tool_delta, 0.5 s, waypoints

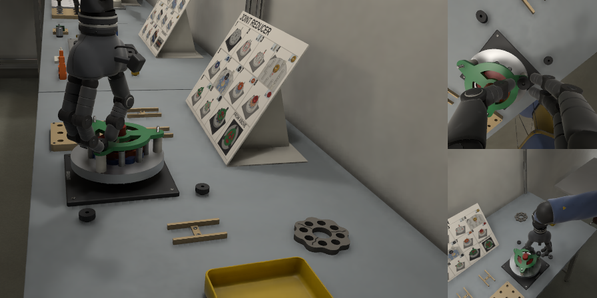R -187 332 761, 0 100 0, -50 0 -86, 27, tips 0 -25 177, 15 24 178, -15 24 178. Base. Camera 450, 3 41 91, 100 -8 0

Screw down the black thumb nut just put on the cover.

R499501500500500395501t500500500i500500500m500499500 B500500500
